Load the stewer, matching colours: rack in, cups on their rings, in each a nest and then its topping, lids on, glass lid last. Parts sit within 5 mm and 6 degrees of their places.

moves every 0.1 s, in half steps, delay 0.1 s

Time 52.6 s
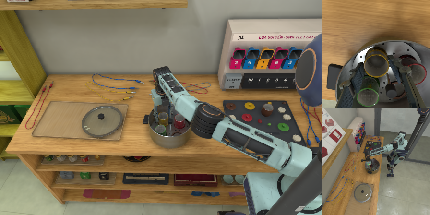C548 R496737449500600500594500534064e534652371

R500488500
R500468500
R506440501
R515416501e504458491
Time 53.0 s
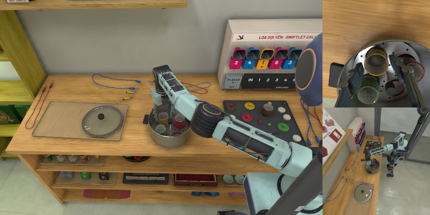C548 R496734449500600500594500534065e534650371

R530404502e506450487
R550404503e509442487
R572416507e512442486
R589434509e513446487
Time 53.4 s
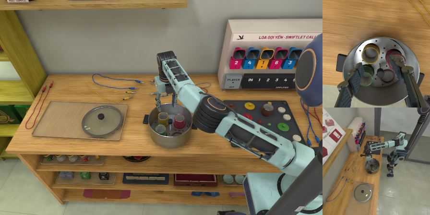C548 R502715450499600500594500534065e536639368

R602452511e514452489
R609468510e514460494
R611478511e514466498
R611486511e516472504
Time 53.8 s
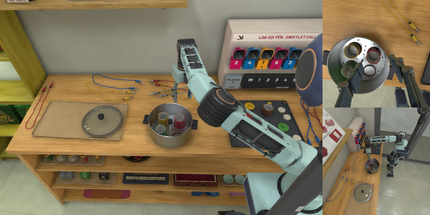C548 R523704452499600500594501535065e539628365

R613494512e517476511
R613502512e519480516
R613508512e521486521
R613514512e521490526
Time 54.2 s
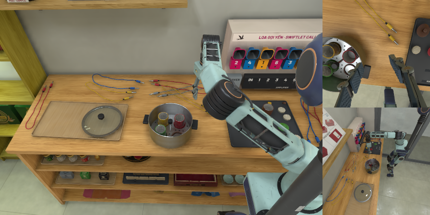C548 R547702455499600500594501535065e542623367

R611518511e522494531
R611524511e524496537
R611530511e527500540
R608530512e528502543
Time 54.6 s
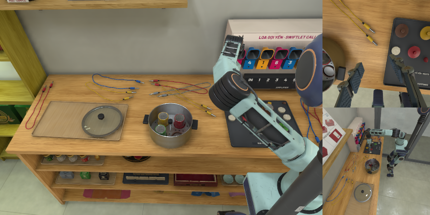C548 R572706457499600500594501535065e548621374

R607530509e530506546
R607530509e534508548
R606532511e539510551
R610532512e545512554
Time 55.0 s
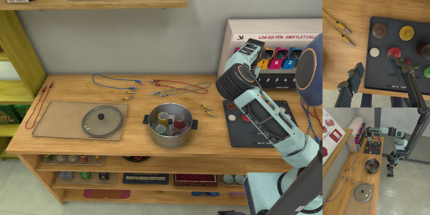C548 R595712459499600500594501535065e555621384

R609532510499500497500e547514553
R609530510e552516553
R605530510e555518550
R602530511e556522548
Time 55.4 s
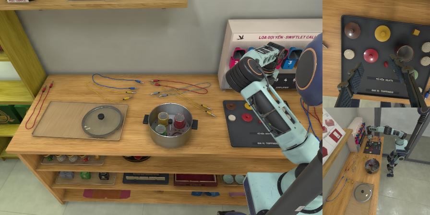C548 R619719462500600499594501535065e566624397

R587524510
R562516506
R537510503
hold
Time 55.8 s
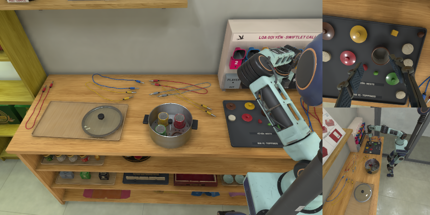C548 R637725464499600499594501535065e577628406

hold
hold
hold
R500514500501500498509
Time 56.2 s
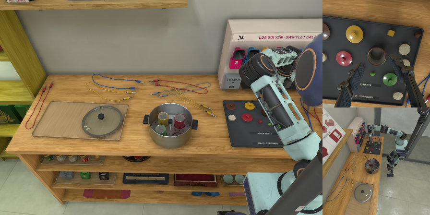C548 R639725464500600499594500535065e578628406

R502530501
R501546503e499526511
R501550503e500530513
R497544501e499526511
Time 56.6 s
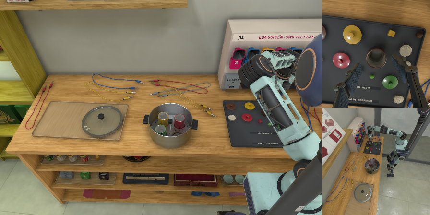C548 R639731464501600500594500535074e578631407

R500528500
R500520500
R500514500
R500508500
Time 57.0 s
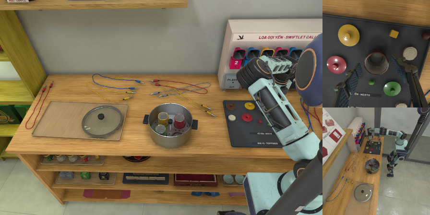C548 R639738464500600500594500535074e578635409

hold
hold
hold
R500500500500502500478
hold
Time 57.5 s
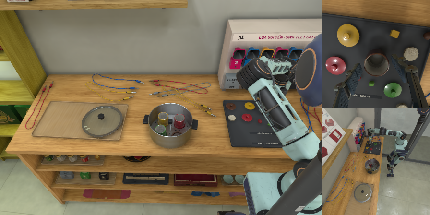C548 R639739464500600500594500535074e578636409

R500500500500500500500
hold
hold
hold
R496490500500500500495
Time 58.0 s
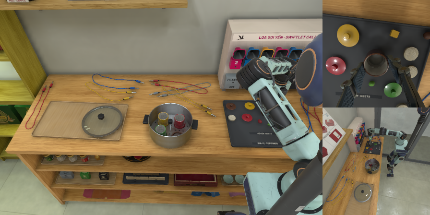C548 R639739464500600500594500534055e578636409

R490474497
R469458491
R440452481e453468461
R418454472e436468448
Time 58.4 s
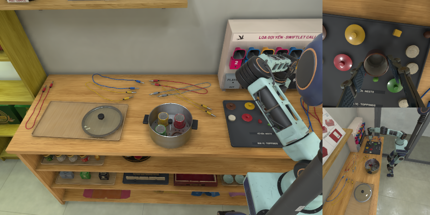C548 R634733463500600500594500534055e576632407

R405460471e436468441
R402464469e437472437
R400468468e443476436
R397470469499500502500e446476433
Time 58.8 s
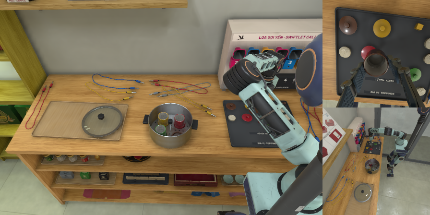C548 R614724456501600500594499534055e562625394

R398470467e452478431
R400472468e456482431
R400474468e460486433
R397476469e462490432
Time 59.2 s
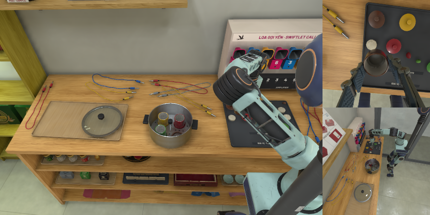C548 R592718449501600500594499534055e551620378

R397478469e466492434
R397482469e471496437
R395484468e474500440
R395488468e475504443
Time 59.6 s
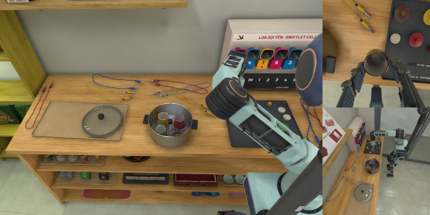C548 R570714442501600500594499534055e543619363

R395490468e478504446
R396494466e480508450
R396496466e482512455
R395498468e483514458
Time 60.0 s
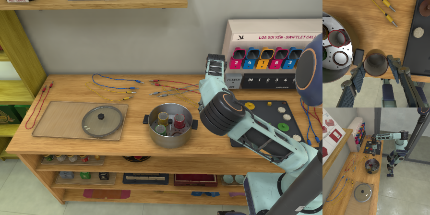C548 R547712435502600500594498534055e538620351

R395498468e485514463
R397500469e487516469
R402500469e488516474
R418500472e490516479
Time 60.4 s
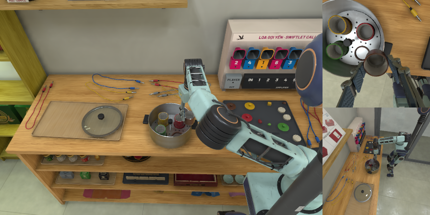C548 R525712428502600500594498534055e534624342

R443500480e493512487
R467500490498498504500e498504495
R486500497
hold
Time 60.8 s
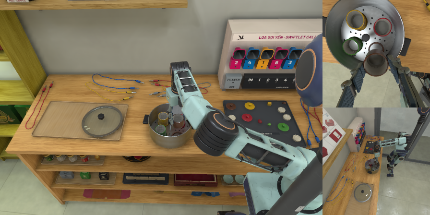C548 R514712424501600500594499535055e533627339

hold
hold
hold
R502516501
R503536499
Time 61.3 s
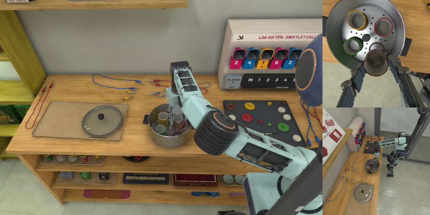C548 R514712424500600499594500535055e533626340

R503560499
R503574499e486536502
R504574500
R504568500
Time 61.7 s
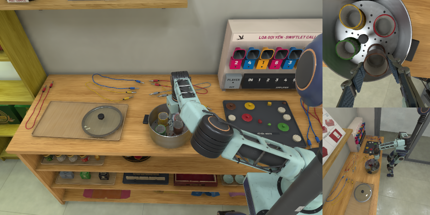C548 R514726424501600499594500535055e531631341

R502548501502500501500
R500532500
R499522497
R500518500
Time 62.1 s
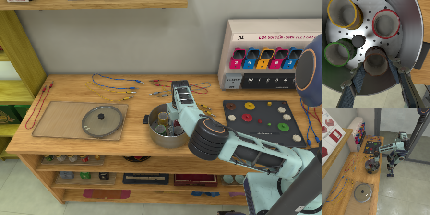C548 R515736423500600500594500535055e529636342

Re496512500
hold
hold
hold
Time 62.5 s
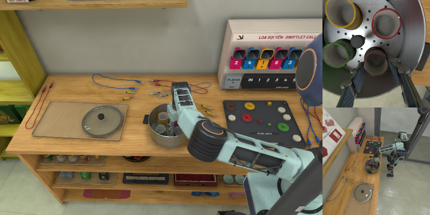C548 R515737424500600500594500535055e528638342

R500504500500500500510
hold
hold
hold
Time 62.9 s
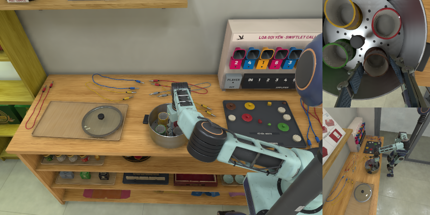C548 R515737424501600500594499535065e528638342

R500488500
R500468500
R503442499500494500500
R508416502500484500500e516454495
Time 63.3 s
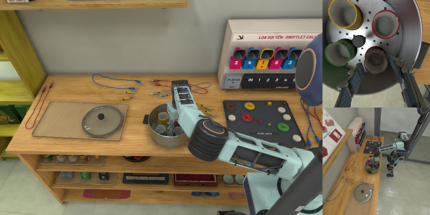C548 R515733424500600500594500535065e529636341

R524402510500474500500e521448499
R545406518498468499500e525446508
R567430527498466499500
R589464538500466500500
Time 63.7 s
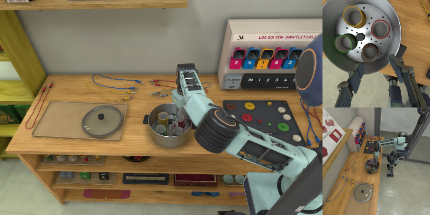C548 R521713427500600500584500554065e533625341

R599496543501466498500e523474543
R603514545499466497500e518488549
R601526544499466497500e519492556
R601532544501466498500e521492560
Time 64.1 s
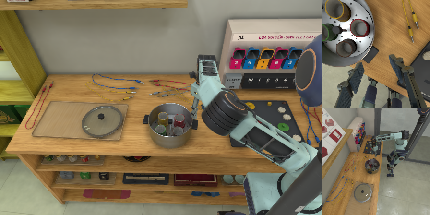C548 R543712436500600500568500573065e539619350

R599536543501466498500e523498561
R599540543501466498500e525504566
R597542539500466500500e529506568
R598544540501466498500e532508570
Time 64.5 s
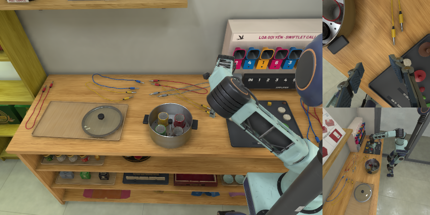C548 R564721445500600500547500588065e544618364

R594542540501466498500e535512569
R589540540501468498500e536514567
R575534533503474499500e532514556
R554526522502480501500e525510539
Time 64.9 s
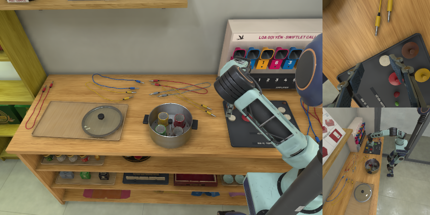C548 R584730454500600499525500597065e552620380

R532514512500488500500
hold
R502500501
hold
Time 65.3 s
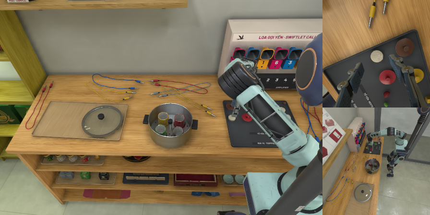C548 R590732456500600499517501598065e556622386

hold
R502516501501500498486
R502532501
R504548502
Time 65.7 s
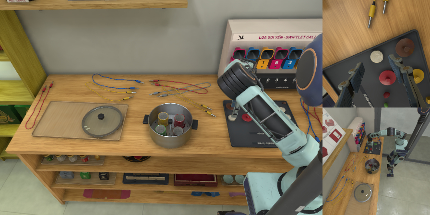C548 R590735456501600500518500598058e555623386

R504556502e497532519
R503548499
R501534498
R500522500
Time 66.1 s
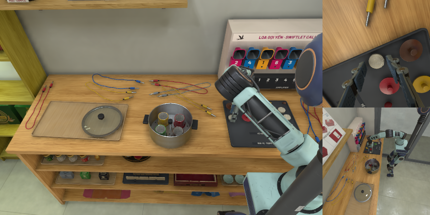C548 R590745456501600500518500598051e555628389

R500520500
R500512500
R500504500
hold
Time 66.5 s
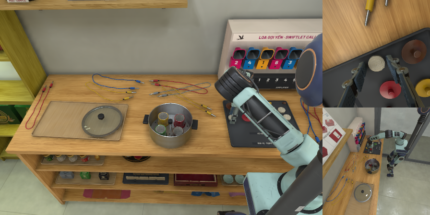C548 R590748456501600500518500598051e555630391

hold
R500500500500500500487
R500498500
hold
R499496502
R493480501
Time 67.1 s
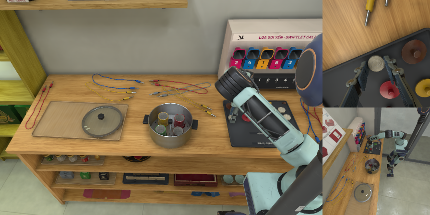C548 R590748456500600500517500598039e555630391

R481460497e489480477
R453446490e478474460
R426442488e472472448
R408440488e470474443
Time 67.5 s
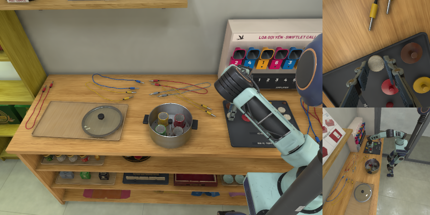C548 R586741455500600500518500598038e553626386

R403446488500500500500e470482445
R397450487e470488447
R395452486e475492452
R394456485e479496458
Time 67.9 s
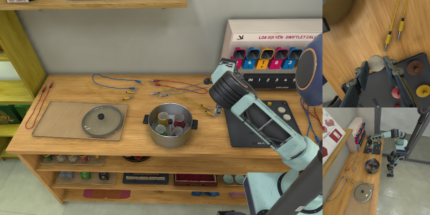C548 R565729452501600500518499598038e547622374

R395462486e480500463
R392470484e479508470
R392478484e481514475
R389488485e480520481
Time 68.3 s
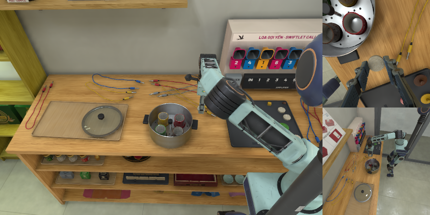C548 R542720449501600500518499598038e542622365

R400500486e482524491
R420508489e485524495
R450510493
R476506499
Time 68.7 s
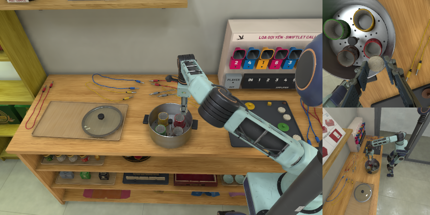C548 R521719446502600500518500598038e538627362

hold
R500500500
hold
hold
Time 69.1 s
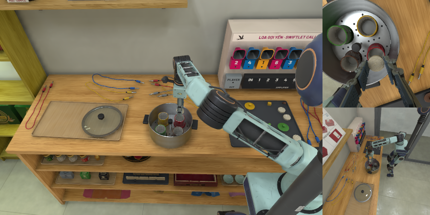C548 R518720445501600500518500598038e537628362

hold
R501522503
R499542502
R500548500
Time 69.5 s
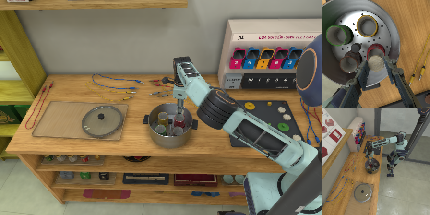C548 R518723446501600500518500598038e537629363

R500538500
R502528501e494518504
R500522500
hold
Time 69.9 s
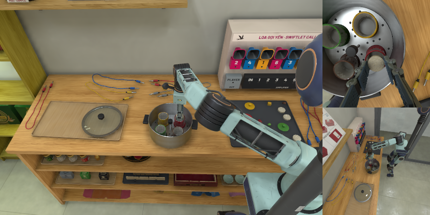C548 R518731446501600500518500598038e536633364

R500502500
hold
hold
R500500500500500500508
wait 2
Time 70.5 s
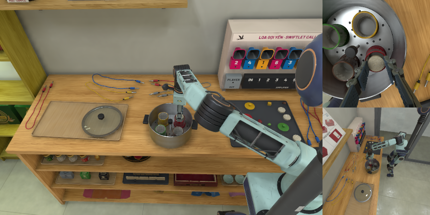C548 R518731446501600500518500598039e536634364

hold
R500488500
R500468500
R510442498
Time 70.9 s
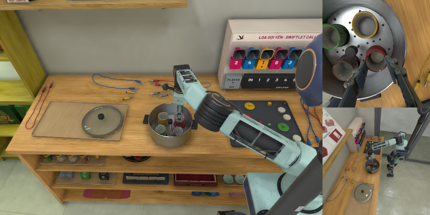C548 R518731446501600500518500598047e536633364

R525420495e514456485
R549414491500498500500e518446478
R572428487e522442478
R593446484e528440480
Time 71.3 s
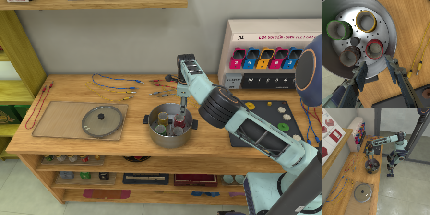C548 R523715445501600501517499599047e539624360

R606464481498498499500e529446483
R610478481e529454487
R612490482e530460495
R614498481498498499500e530464499
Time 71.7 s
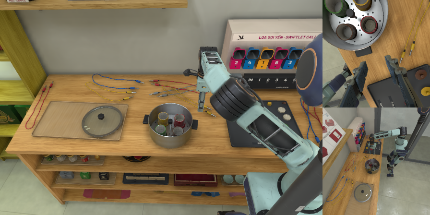C548 R544706441500600501515499599047e545612356

R614502481e530468504
R610508481e530472508
R610512481499498497500e529476514
R613516480e530480520
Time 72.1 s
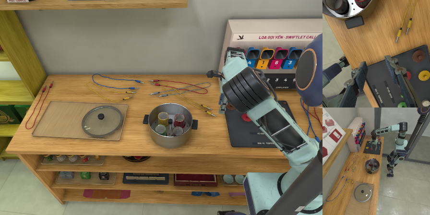C548 R569707437500600500514500599047e552604357

R610522481e531484527
R610526481501498498500e532488534
R607528482e534490539
R607530482e538494546
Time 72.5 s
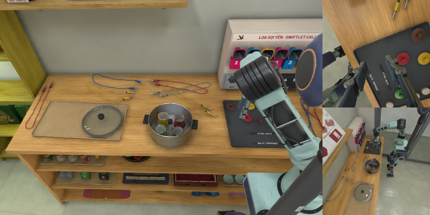C548 R593711433500600500513500599047e560600363

R608532480499498497500e542498550
R607532482e545500554
R607532482e548504555
R607530482501498498500e552508557
